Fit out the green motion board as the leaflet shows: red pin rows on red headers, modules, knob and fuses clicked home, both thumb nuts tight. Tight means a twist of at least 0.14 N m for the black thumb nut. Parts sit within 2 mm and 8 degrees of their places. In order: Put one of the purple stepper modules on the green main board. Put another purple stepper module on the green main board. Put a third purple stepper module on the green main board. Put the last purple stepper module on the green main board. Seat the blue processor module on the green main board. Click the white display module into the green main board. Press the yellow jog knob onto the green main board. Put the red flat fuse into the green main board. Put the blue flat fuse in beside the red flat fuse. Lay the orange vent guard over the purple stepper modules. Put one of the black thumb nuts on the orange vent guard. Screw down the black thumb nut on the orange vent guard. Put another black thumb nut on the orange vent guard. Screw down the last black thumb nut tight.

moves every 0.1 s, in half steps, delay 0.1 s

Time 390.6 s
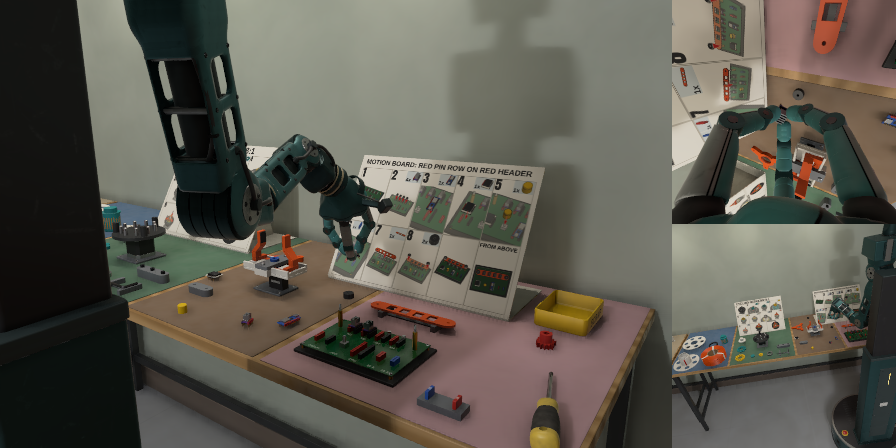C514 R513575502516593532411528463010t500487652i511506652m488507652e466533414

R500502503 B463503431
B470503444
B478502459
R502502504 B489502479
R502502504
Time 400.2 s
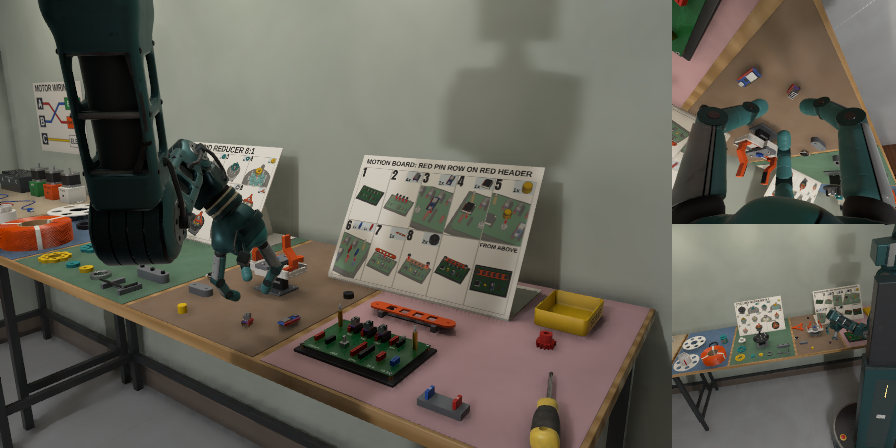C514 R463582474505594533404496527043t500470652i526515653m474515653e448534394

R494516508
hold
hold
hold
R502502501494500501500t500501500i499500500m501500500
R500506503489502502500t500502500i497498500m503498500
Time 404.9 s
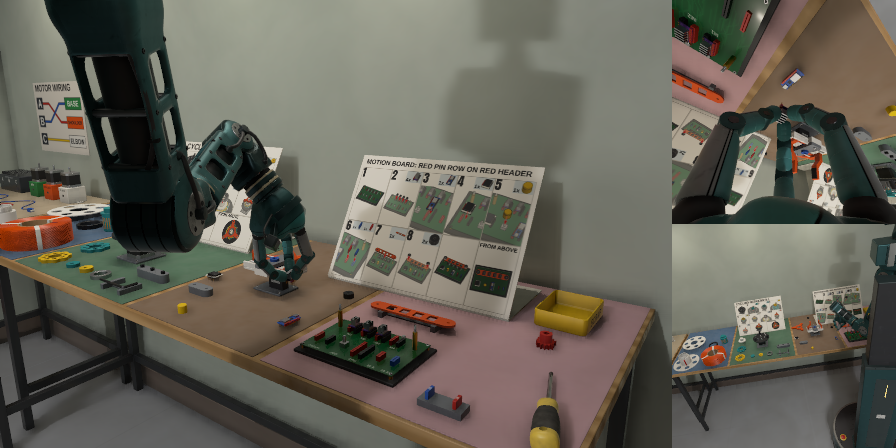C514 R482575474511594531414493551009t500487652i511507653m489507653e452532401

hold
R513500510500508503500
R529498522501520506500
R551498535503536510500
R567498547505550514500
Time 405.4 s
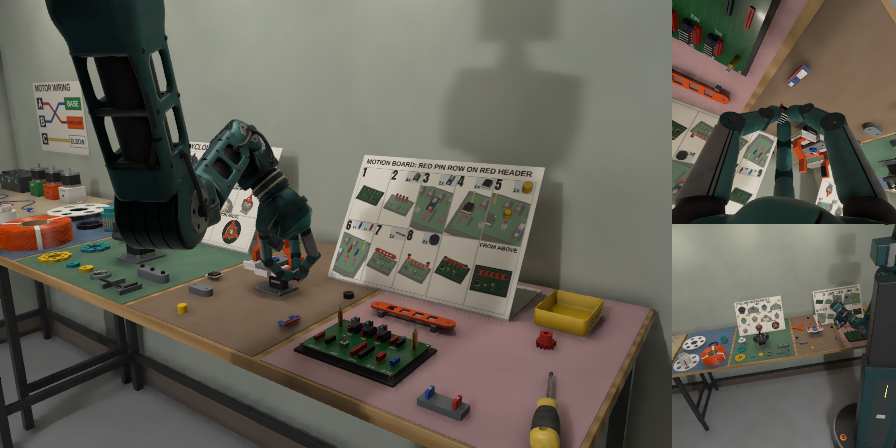C514 R486575476512594531418491557009t500487652i511507653m489507653e453531404

R576498549508558516500
R578496546509562514500i488494494m513493493
R573496539512564514500
R568496533515564514500
R564498525515564514500
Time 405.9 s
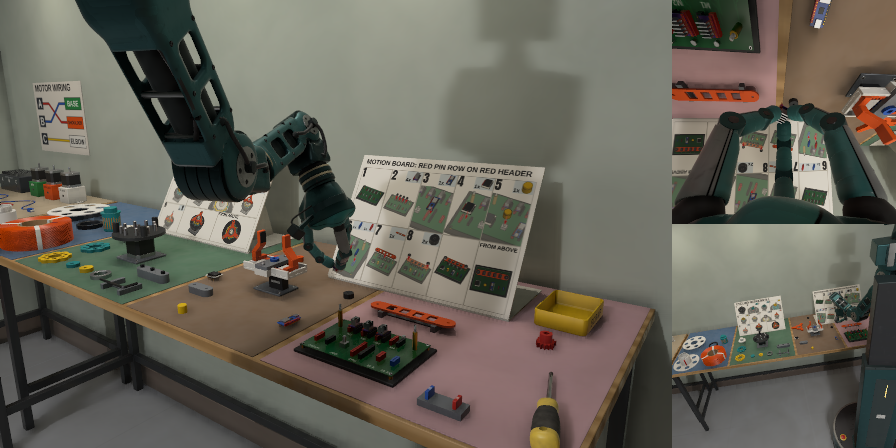C514 R505575489515594531460477589009t500487652i511507653m489507653e466520425

R560498520514562515500
R553498512515562516500
R549498504514564518500
R544498498514564518500
R540498493514562518500
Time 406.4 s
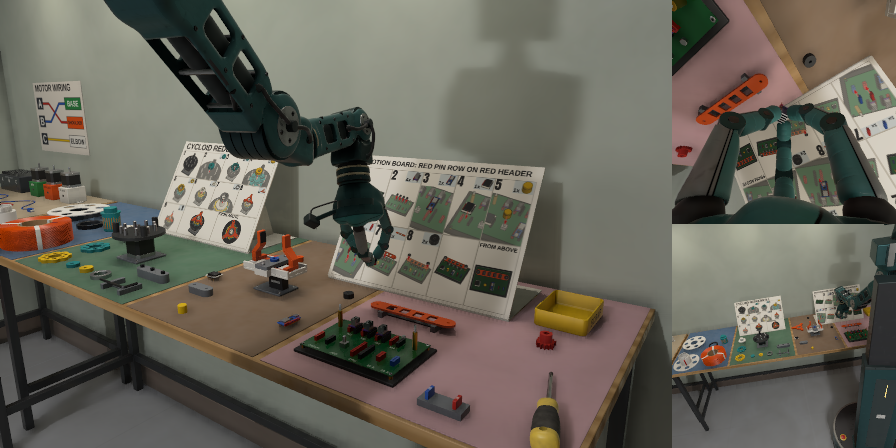C514 R520575494521593532521464591009t500487652i511507653m489507653e480508434

R535502483514562518500
R531500478514562518500
R524502471514562518500
R519502464516562519500
R515504456516562519500
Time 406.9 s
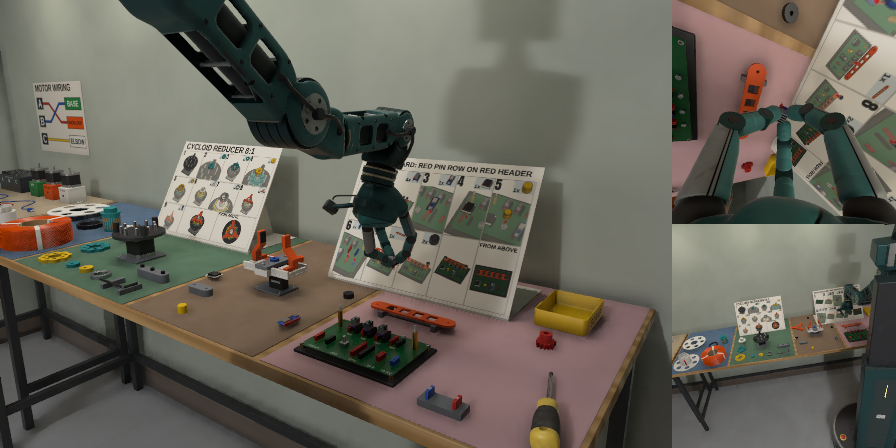C514 R530574489524592530573462558009t500487652i511507653m489507653e488507430

R510504450513562520500
R505506444509562522500
R501506438505562524500
R496508435499562524500t500509495i488494494m513494493
R494510431495560526500
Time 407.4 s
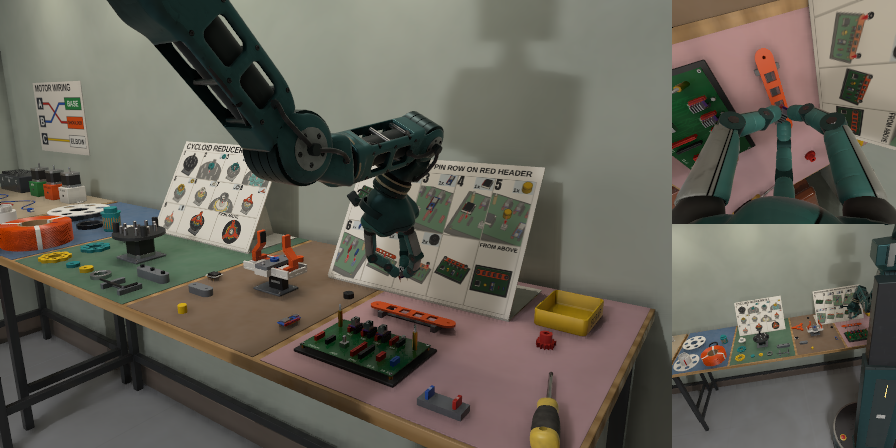C514 R532576475522594525597477503009t500487652i511507653m489507653e488516416

R489512427490560527500
R486516425486558529500
R485524426482554527500
R486530432483548522500
R489536457488530513500
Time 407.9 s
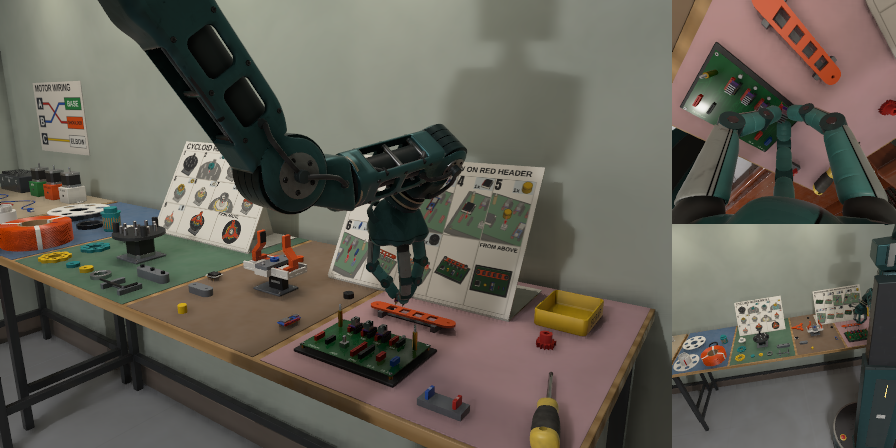C514 R529580455506600506587497452009t500487652i511507653m489507653e486522406

R496540482494512505500
R499534494
R500524500i488494494m513494493
R500514500i488494494m513494493
R500504500i488494494m513494493
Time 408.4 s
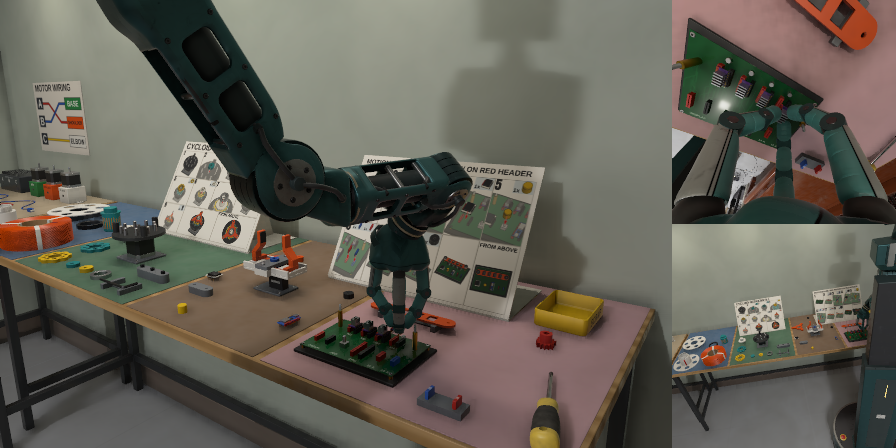C514 R528589449500600499580499440009t500487652i511507653m489507653e486523403

Ri488494494m513494493
Ri488494494m513494493
Ri487494494m513494493
R500500500502500501500i487495494m513494493
Ri488495494m513494493
R500502500i487495493m513494493
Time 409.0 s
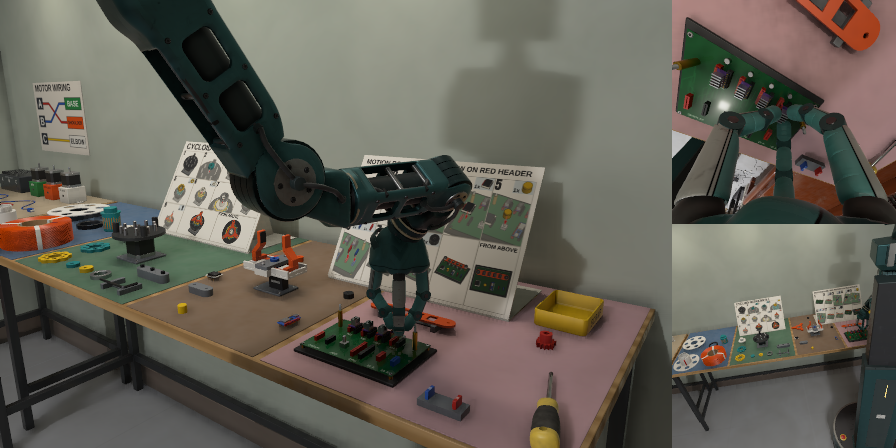C514 R528589449500600500580500440009t500487652i511507653m489507653e486523403

R500506500i487495493m513494493
R500506500i487495493m513494493
R500506500i488495494m513494493
R500508500i488495494m513494493
R498508499t500508496i488495494m513494493
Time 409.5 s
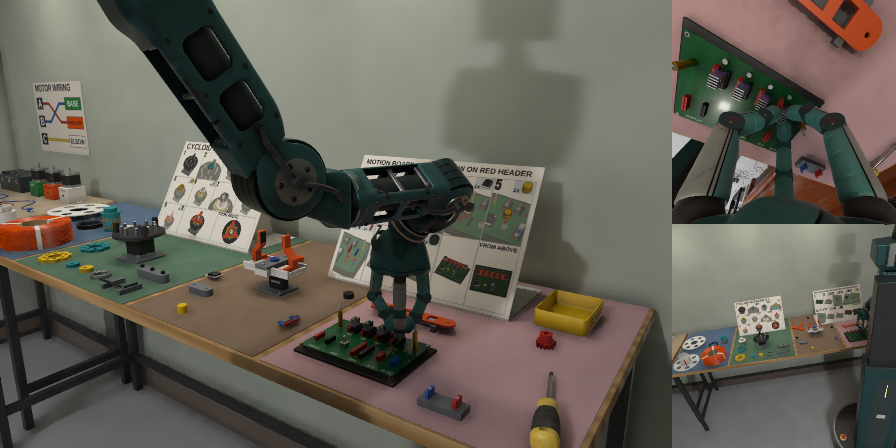C514 R528590449500600500580500440009t500487652i511506653m488507653e486523403

R497508500i488495494m513494493
R497512500i488495494m513494493
R497514500i488495494m513494493
R499514502i488495494m513494493
R499514502i488495494m513494493
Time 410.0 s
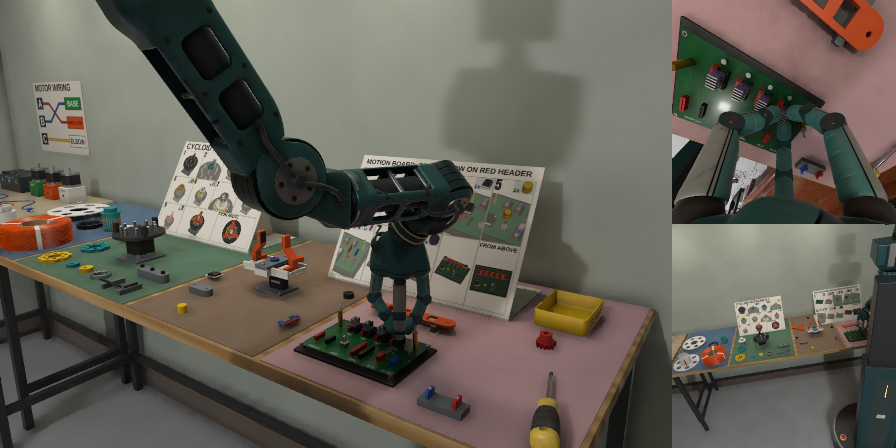C514 R528591449500600501580500440009t500488652i511506653m488507653e487522403

Ri488495494m513494493
Ri488495494m513494493
Ri488495494m514494493
Ri488495494m514494493
R499516502i488496494m514494493
R499520502i488496494m514494493
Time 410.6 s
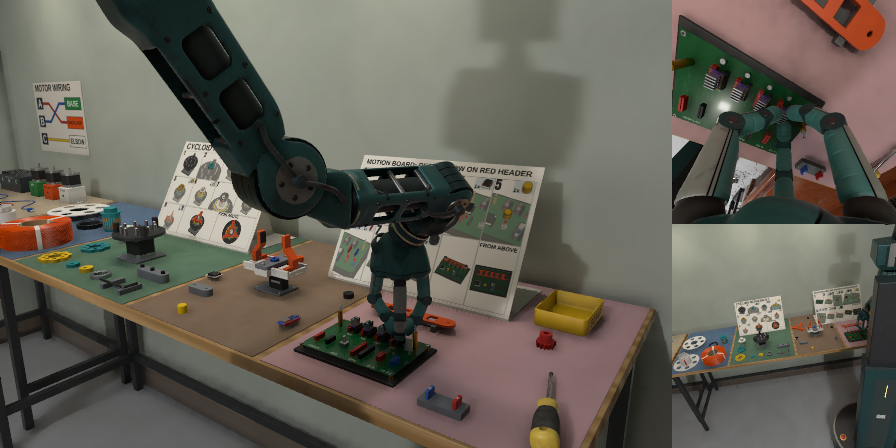C514 R528591449500600500580500440009t500488651i511506652m488507652e487522404

R499524502i488496495m514494494
R498524503499500502500t500507497i488493494
hold
hold
hold
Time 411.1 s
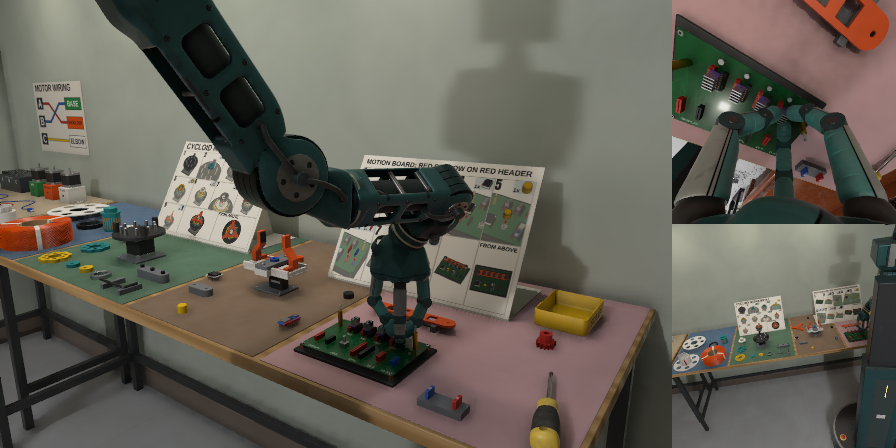C514 R528592449500600500580500440009t500488652i511506652m488507652e488522404

R499516502
R497510500
R499504502
R499500502t500506497i491495495m510494495
Rt500502499i497498498m503498498
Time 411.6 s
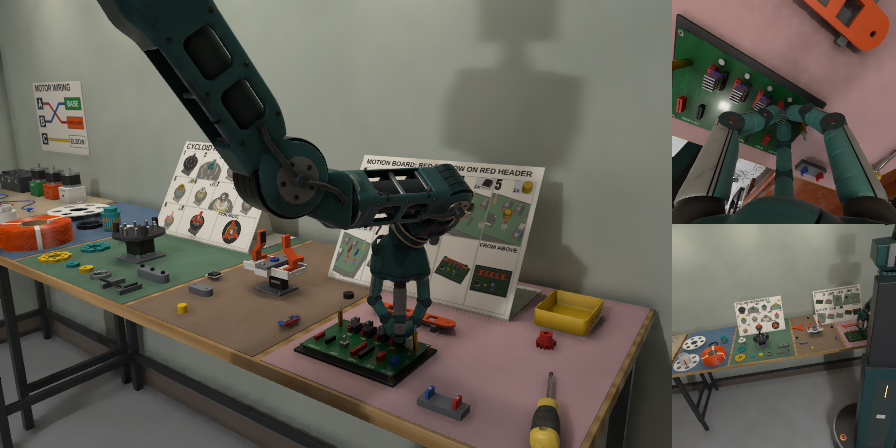C514 R528592449500600500580500440009t500487652i511506653m488507653e487522404

R499500502t500499500i501500500m499500500
Rt500499500m499501500
Rt500498500i501501500m499501500
hold
Ri501501499m499501499
hold
R500498500t500498500
R500486500
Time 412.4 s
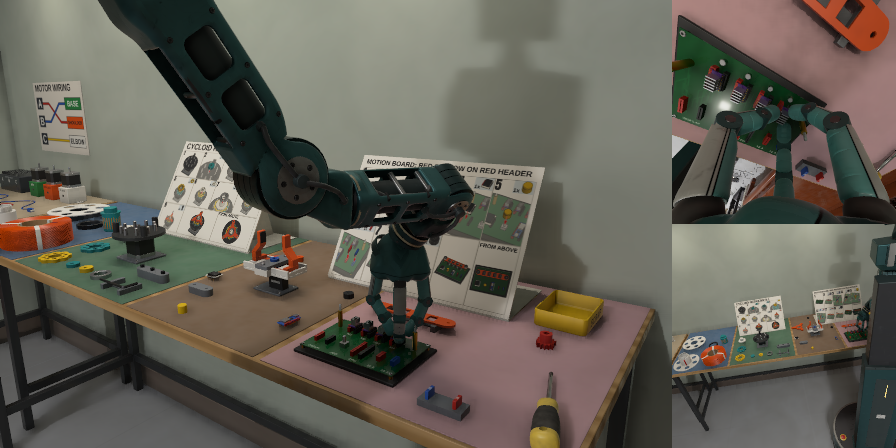C514 R528592449500600500580500440015t500486652i513508652m486508652e487522404

R497470500t500495500i502501500m498501500
R493456502502500497500t500491500i508504500m493504500
R490448507508500493500t500488500i511506500m489506500
R475450516515502486500
R458456526522502481500t500495501
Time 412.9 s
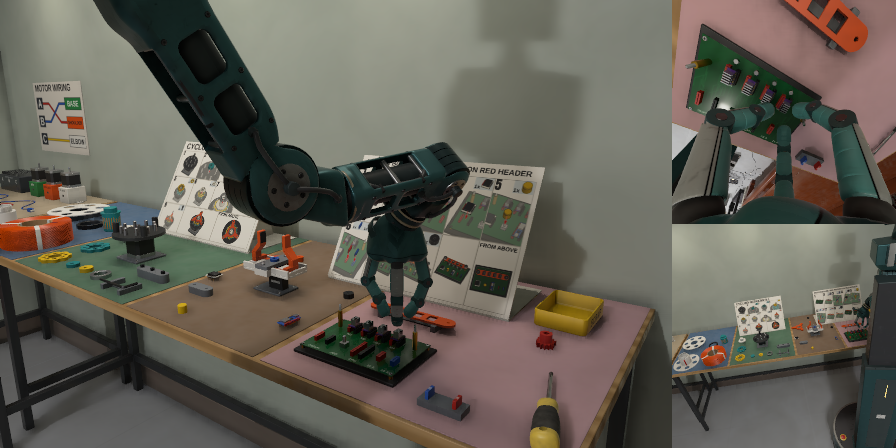C514 R527583450502600503580500440030t500476652i520511652m480512652e483524402

R450470530526502479500m498501500
R453480530526502479500
R463490523519502484500
R476496515513502490500
R491500508508500496500
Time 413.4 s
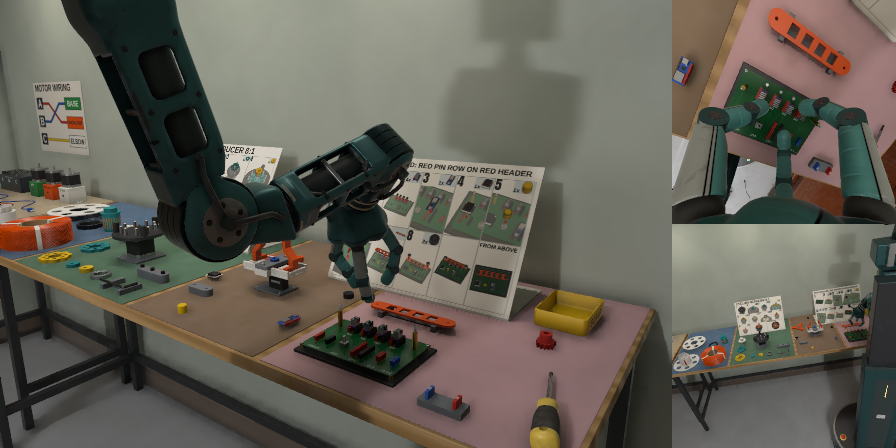C514 R516575457519595523579499438042t500471653i525514652m475515652e467532393

hold
hold
R500500500
R497500500t500497500i503502500m498501500
R482500504t500493500i507504500m494503500
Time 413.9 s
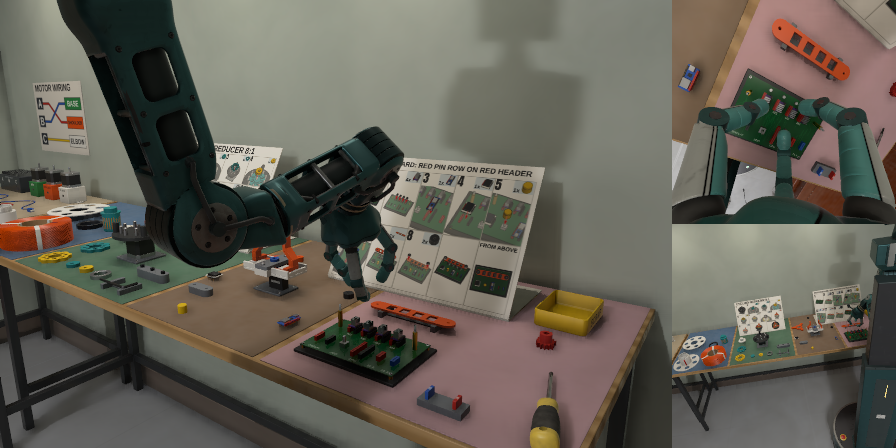C514 R515575458521594526578500438042t500471653i525514652m475515652e465532392

R466502509500502503500
R440504517504502505500
R418508523506502509500
R404514528506504509500
R403522533506504509500
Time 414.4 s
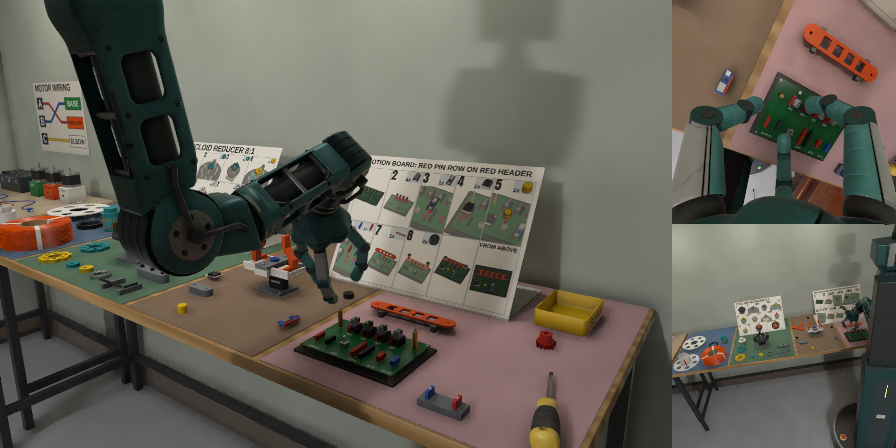C514 R499577462517594528577505437056t500464653i532518652m469518652e458534389

R412534534506502509500
R428544533506502509500
R457544528
R481536518502500504500
R496520509
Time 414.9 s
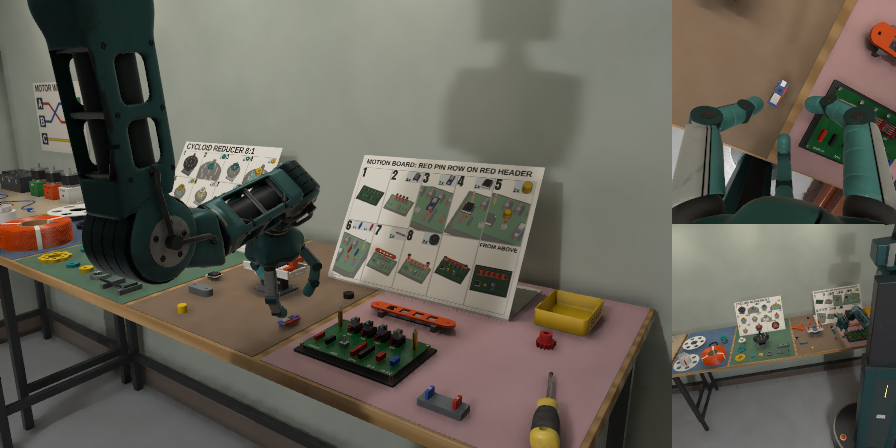C514 R481586470512594530575512435056t500464653i532518652m469518652e452535385

hold
hold
hold
R500504503496500502500t500501500i499499500
R502506507489500504500t500503500i498499500m502499500
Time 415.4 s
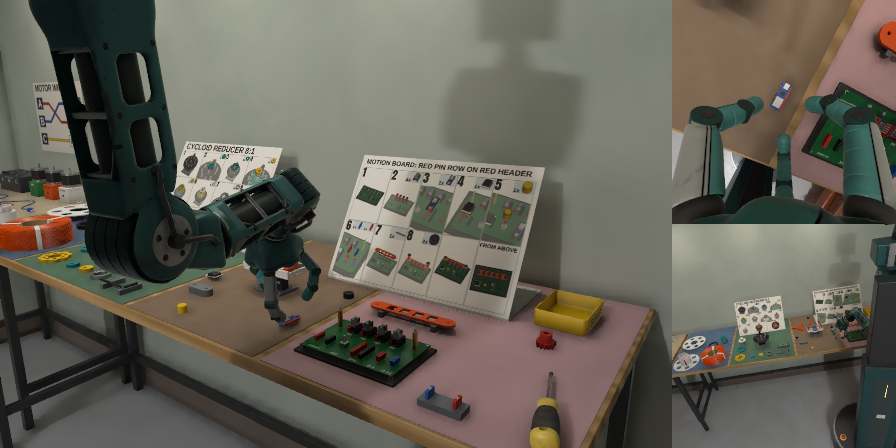C514 R480588471511595531575512435056t500464653i532518652m469518652e452535385

R506510515480500507500
R507514520473500510500t500506498i493496498m508495498
R509516522472500511500t500504500i497498500m503498500
R508516519472500511500t500503500i497498500m503498500
R505522514478500509500
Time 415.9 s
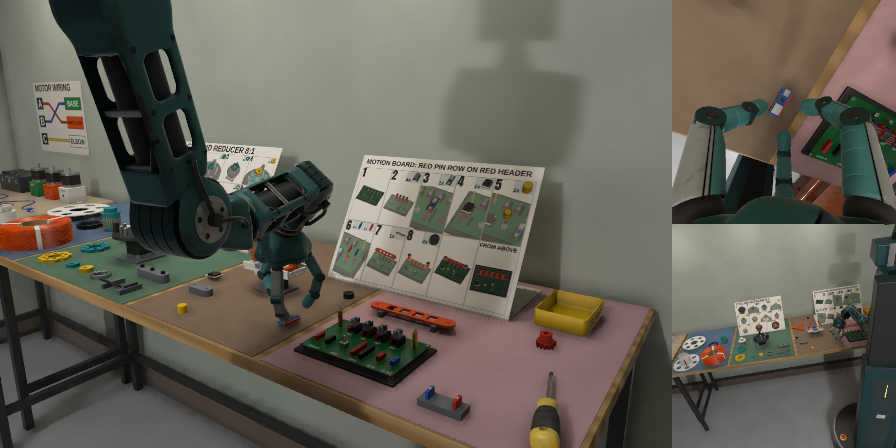C514 R482592475503599510574504433044t500470652i527515651m474515652e459532398

R503528510486498505500t500506498i493496498m508496498
R500530503t500501500i500500501m501500500
R500526500499500502500t500505499i495497499m506497498
Rt500497501i502501501m497502501
R502504501
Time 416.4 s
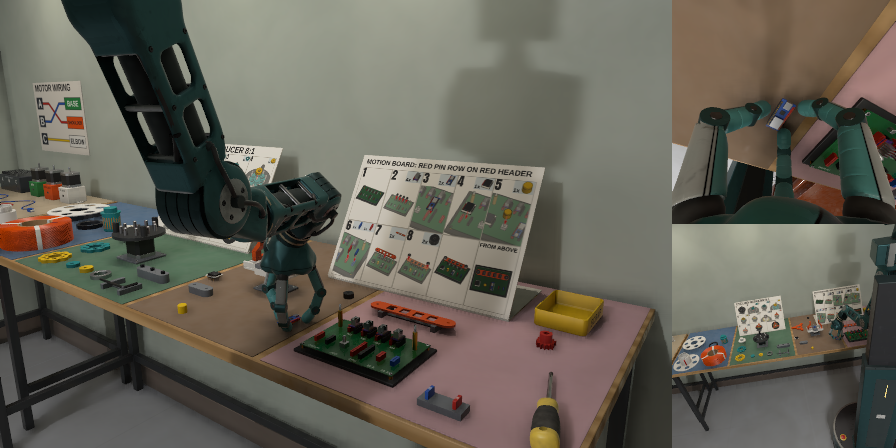C514 R482599476500600500575500434035t500474651i523513651m479512651e464529407

hold
Rt500501501i500500501m500500501
Rt500508501i494497501m506497501
Rt500511501i491495501m509495501
Rt500512499i490494500m510494500
Rt500506497i494496497m507496497
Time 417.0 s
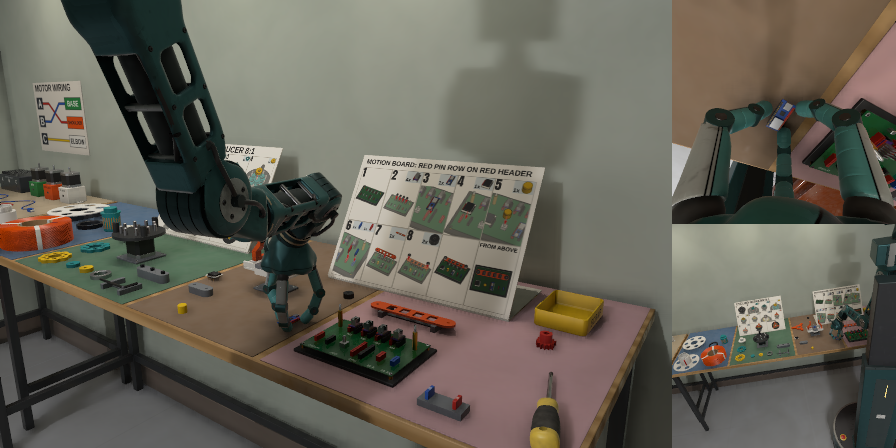C514 R482598476499600501575501434029t500478653i520511653m480512653e464529407

Rt500509495i489494494m512493494
Rt500513493i485491491m517490490
Ri487492493m513492493
Ri488493493m510494494
hold
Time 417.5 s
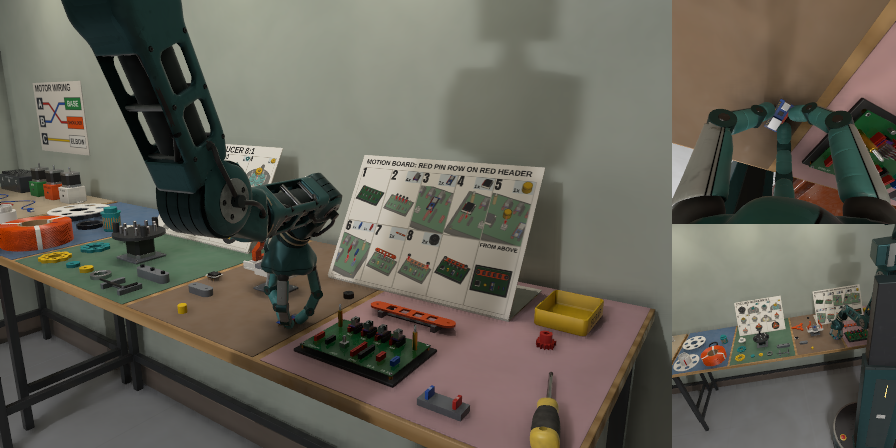C514 R482598476499600501575501434017t500479652i513507650m488507650e464529407

Rm510494495
R499500502
R499492502
R500480500
R501460498501500498500
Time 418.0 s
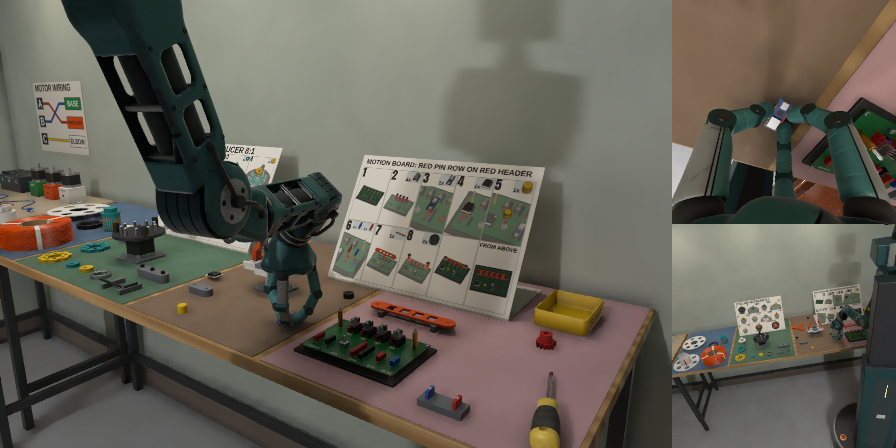C514 R482598476500600501575501434015t500477653i511506649m489506649e464529407

R504446495502496497500
R512440487510488493500
R521438478518482489500
R526448472520478487500
R529460472521476486500
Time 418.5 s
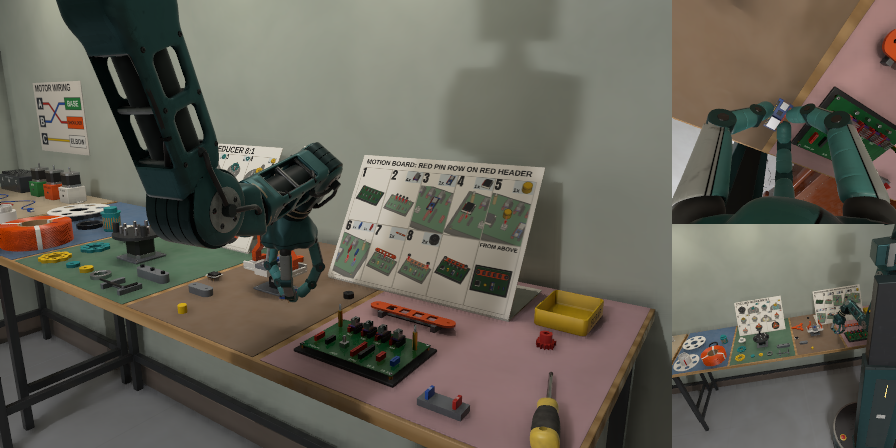C514 R485584474504599509580502440015t500477653i511506649m489506649e462531401

R529472474520476483500
R525478476518478483500
R519484482512484487500
R511492488508490493500
R505498496502496497500
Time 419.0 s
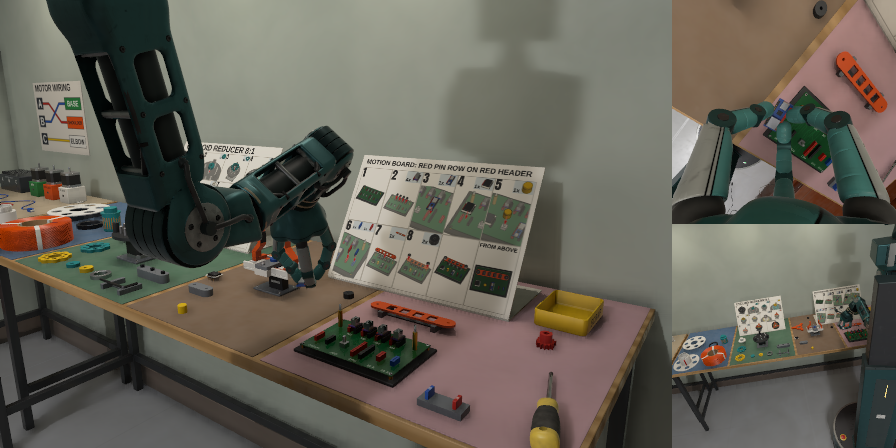C514 R492576468514595528590499457015t500477653i511506649m489506649e459533393

R503500500
hold
R500500500500500500500
R502500501500498500500
R511500508500490497500
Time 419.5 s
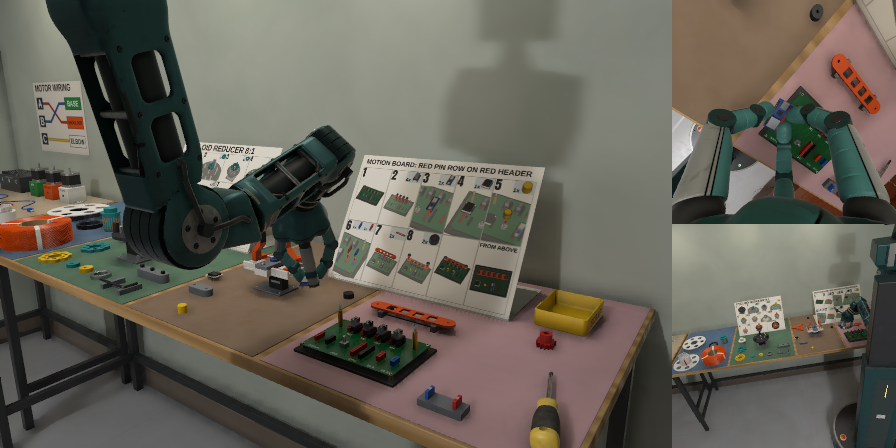C514 R493575467515594530591499459015t500477653i511506649m489506649e459533392

R524498521499480492500
R544498538499466482500
R557500550499454474500
R561500553498446469500
R561500548498442466500
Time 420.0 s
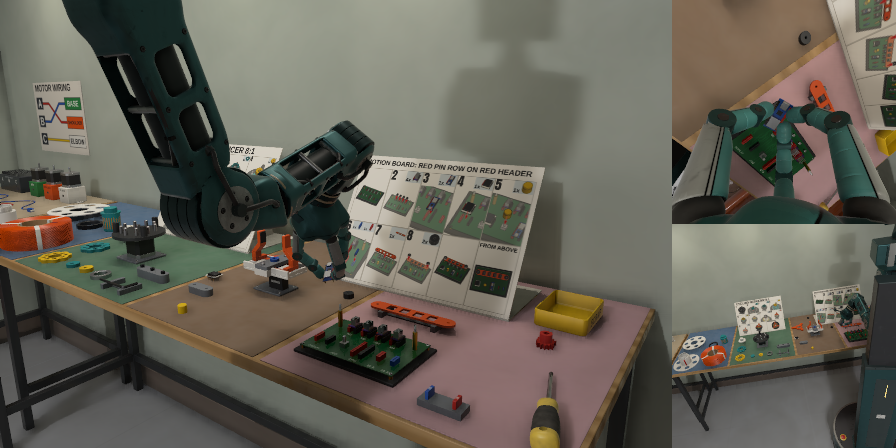C514 R503575476519592535598484487015t500477653i511506649m489506649e467530402

R557498540496442465500
R550498533495442464500
R544500525489442464500
R540500517483442465500
R533500510481444468500
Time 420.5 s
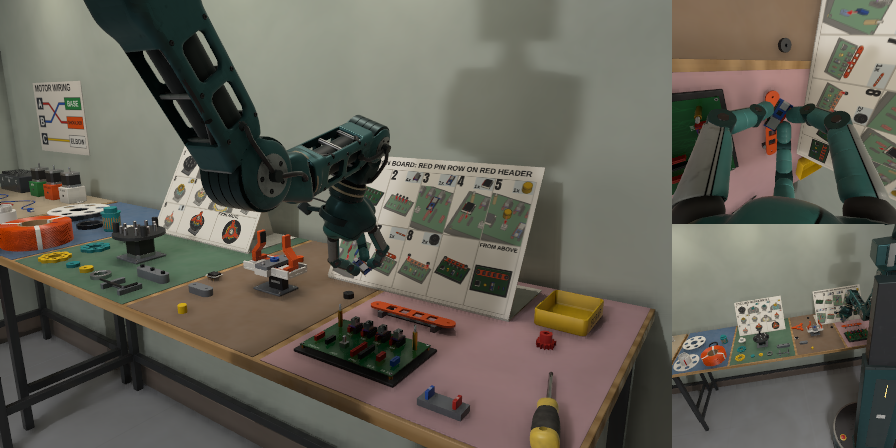C514 R517575486527586543580455540015t500477653i511506649m489506649e475523415

R526500502480444470500
R520502493478442469500
R515502484477442468500
R508504473476444469500
R502504467477444470500
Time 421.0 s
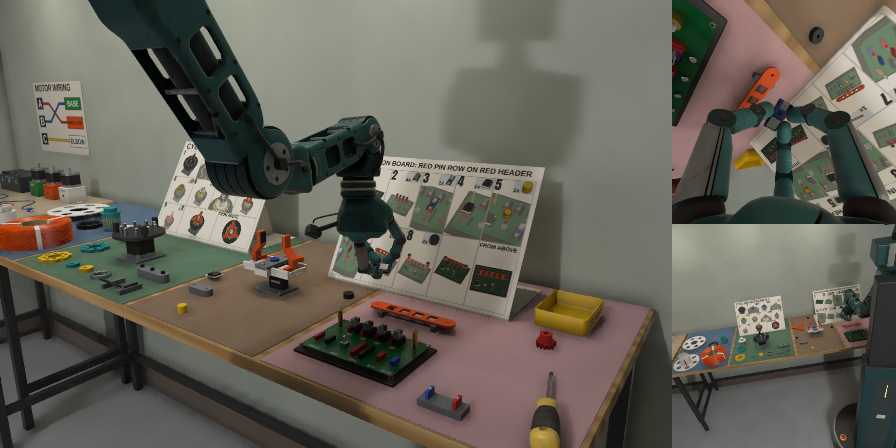C514 R523576484529586542532450581015t500477653i511506649m489506649e476520420

R495504459476444472500
R490506450472444474500
R484506441468444479500
R479508437464444485500
R476510435457446491500
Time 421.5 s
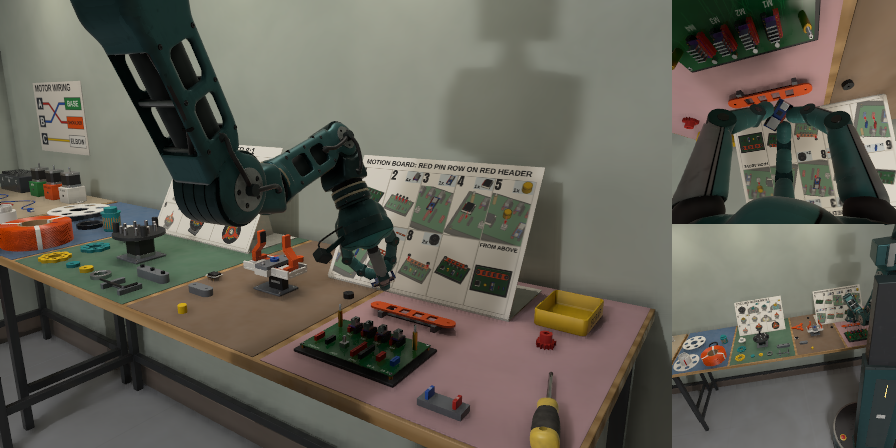C514 R521577471528589535474471592015t500477653i511506649m490506649e468527411

R473512432455448497500
R470514430452450504500
R469518427451452509500
R469524427453456513500
R472530434459462515500
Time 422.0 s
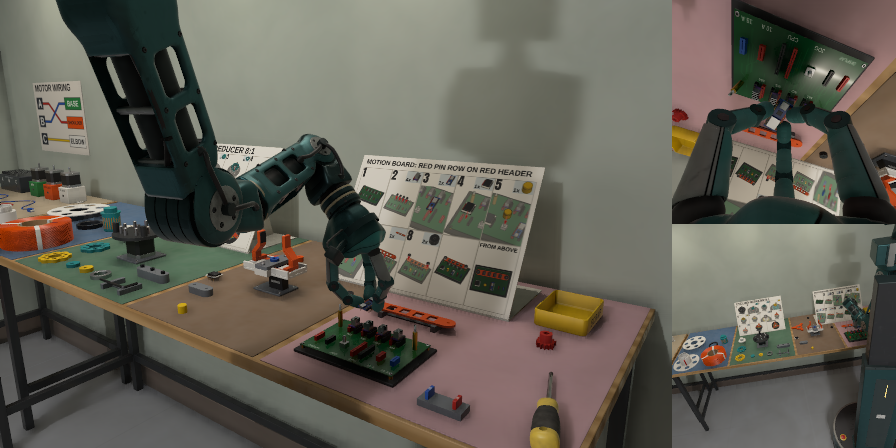C514 R514582451517598506433507574015t500477653i510506649m490506649e462531403

R483536460474476511500
R493540482489490504500
R498536496
R500526500
R499514502
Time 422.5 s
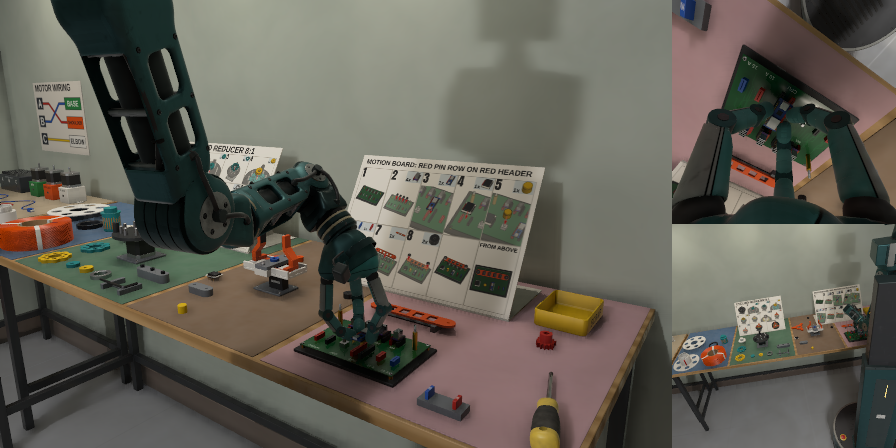C514 R511591443511599491422514561015t500477653i510506649m490506649e460532400

hold
hold
hold
R503500500502500501500
R503500500502498504500
R500502500
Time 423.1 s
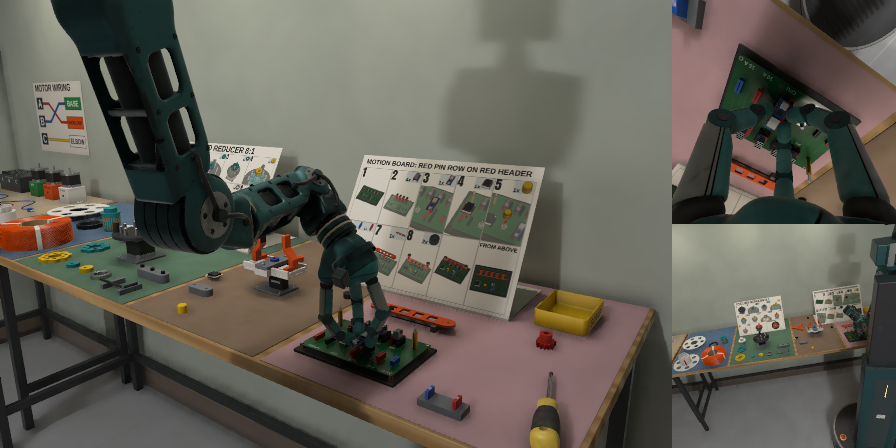C514 R511592443511599492422513561015t500477653i510506649m490506649e460532400

R498504499502500501500
R500506500
R500506500
R500506500
R500506500
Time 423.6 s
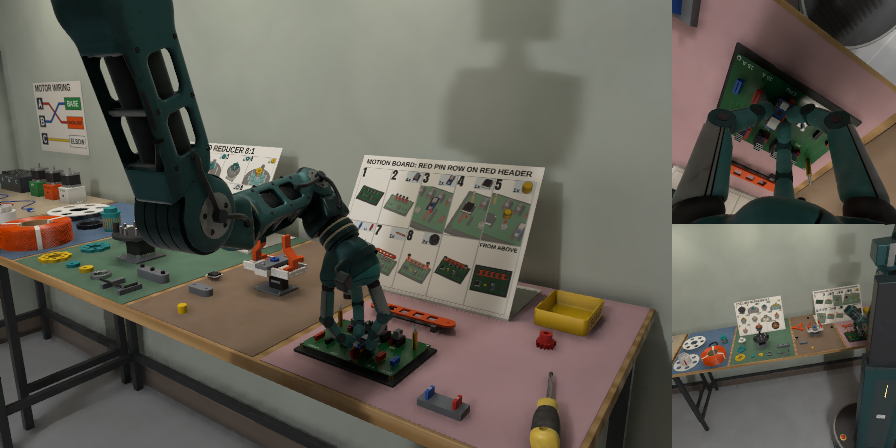C514 R511593443509599493421511561015t500477653i510506649m490506649e460532400

R500506500
R500508500
hold
hold
Ri493496496m507496496
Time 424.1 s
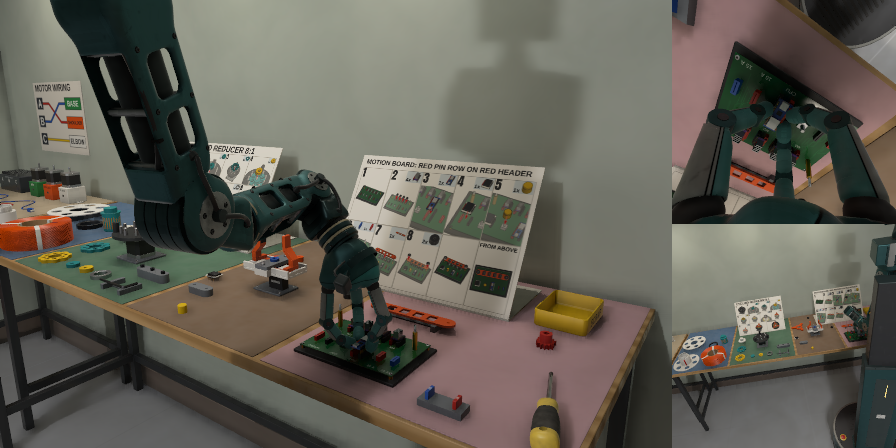C514 R511594443510599493421512561014t500477653i510506648m490506649e460532400

Rt500511495i497499499m503499498
Rt500504498i506503502m494503502
Rt500498499i511506504m489506504
Ri512507504m488507504
Rt500498500i512507505m488507505
R500504500t500499500i512507505m490506503
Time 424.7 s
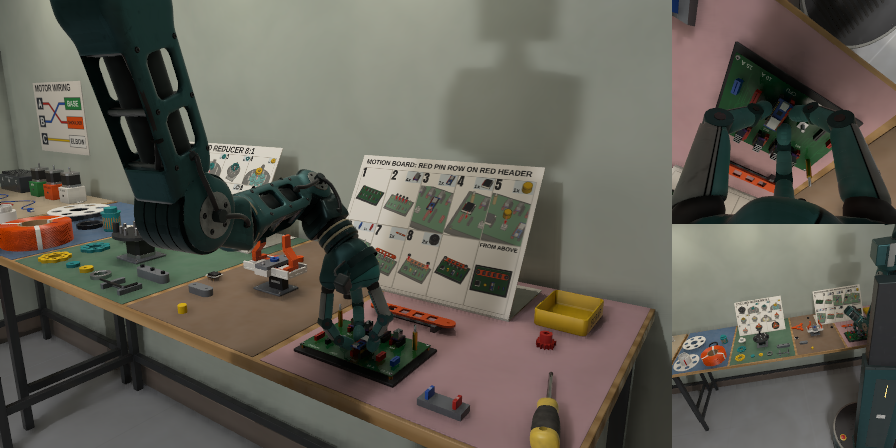C514 R511594443510599493421512561023t500475652i514508649m485509650e460532400

R498492499i514508505m498501500
R500480497t500501500i506504502
R506476492505500506500t500501500i499499499
R509482484509500512500i496498499m501499500
R509490484510500513500i496498499
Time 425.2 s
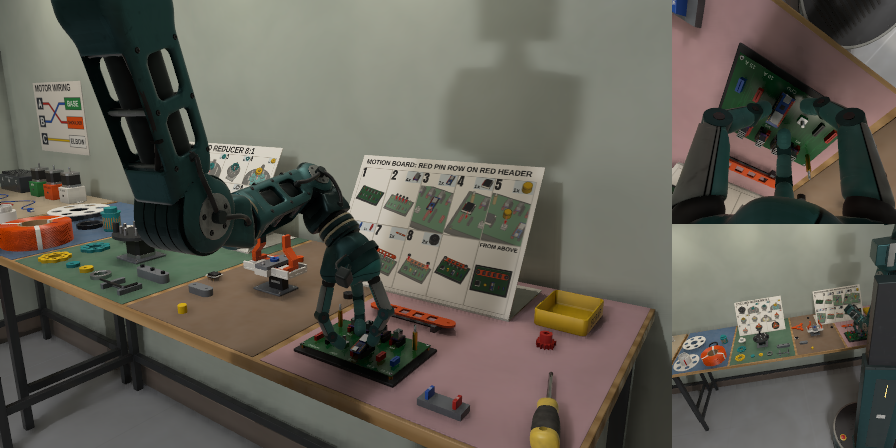C514 R511591443507600495421509561038t500475652i526515653m477513652e460532399

R508496489507500510500
R506498495504500505500
hold
Rm502499500
Rt500503500i497498500m501499500
